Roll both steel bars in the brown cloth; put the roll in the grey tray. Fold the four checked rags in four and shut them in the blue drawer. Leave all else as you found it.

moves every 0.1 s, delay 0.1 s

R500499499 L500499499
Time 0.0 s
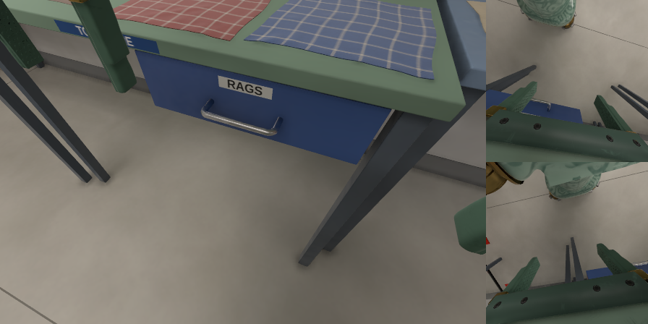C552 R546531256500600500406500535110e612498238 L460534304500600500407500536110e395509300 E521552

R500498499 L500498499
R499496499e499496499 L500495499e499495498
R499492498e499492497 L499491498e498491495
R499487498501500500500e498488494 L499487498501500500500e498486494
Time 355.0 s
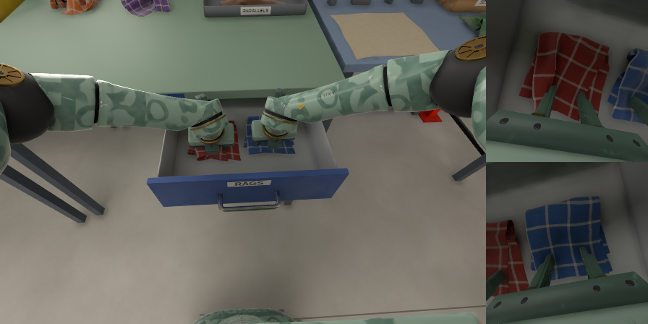C556 R521638362497591542600501506050e573545310 L481639356497592539600501506040e430549303 E497556

R499499516510500500500 L498499521512500501500
R498499515510500501500 L499499520512500501500
R499499515510500501500 L500499519511500501500
R499499512508500501500 L499499516509500501500
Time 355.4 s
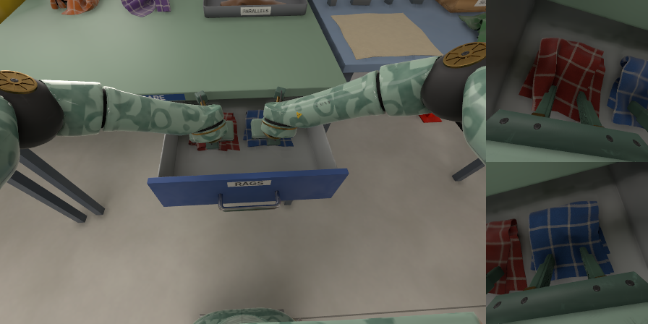C556 R521638369496584554600500506050e571547310 L481639365496584554600500506040e432552303 E497556

R499499508506500500500 L499499511507500500500
L499499506
hold
hold
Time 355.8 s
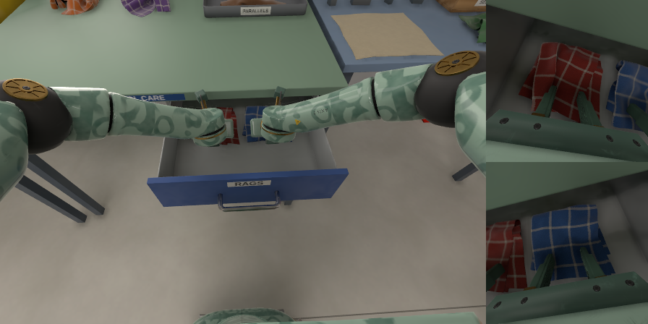C556 R521638372496579561600500506050e570549310 L480639370496579562600500506040e433554302 E497556

hold
hold
L500500499
hold
L500501499
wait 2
R500496499 L500497498
R500492498 L500493496499500500500
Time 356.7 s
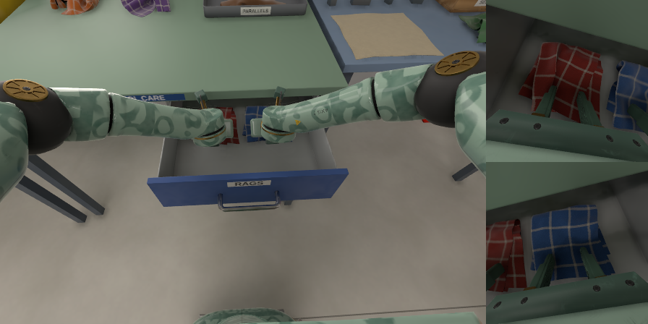C556 R521638372496579561600500506050e570549310 L480639370496578562600500506040e433554302 E497556

R500488496 L500488495
R501485493499500500500 L501484493498500500500
R502481488496500500500 L500481488496500500500
R502478484494500500500e508475501 L500478483494500500500
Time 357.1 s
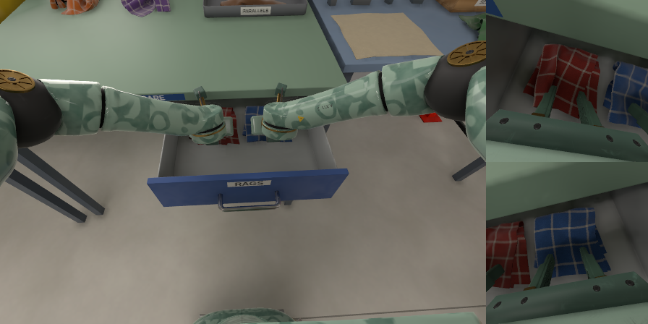C556 R521633370496579561600500506050e573546310 L480634368496579561600500506040e431550303 E497556

R503475479492500499500 L500474478492500499500
R503472476491500499500 L500472474491500500500e489470500
R505471475491498498500 L498471474491502501500e488469498
R506470477491496497500 L496470475490504501500e486470496
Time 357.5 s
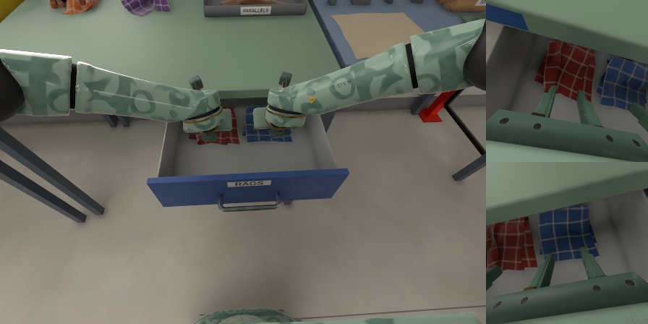C556 R522622362497585552600500506050e577534310 L480624359497585552600500506040e426539303 E497556

R508470480490492496500 L492468477490508502500
R508470482490488495500 L489468479490512504500
R509469484491486494500 L487468480490514505500
R509468485491486494500 L487467480490515505500
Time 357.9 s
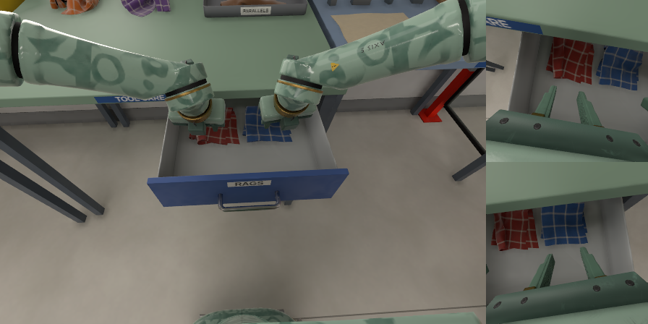C556 R525610353496591541598497518050e583522307 L477611349499591541600504494040e419527301 E497556

R509468484490486494500 L487467480490515504500
R510469484490486494500 L487467480490514504500
R510469484491486494500 L486467481490514505500
R510468485491486494500 L485467481490514505500
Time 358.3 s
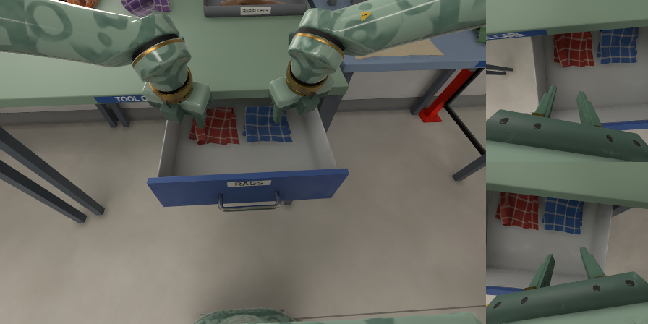C556 R528597347496596528592492539050e587511303 L472597341500596528596508472040e411516295 E497556

R509470486492485495500 L485469482492515504500
R508473488494484496500 L485472485494516503500
R507475490495484496500 L485475487495517503500
R506476491496483496500 L485476488496517503500
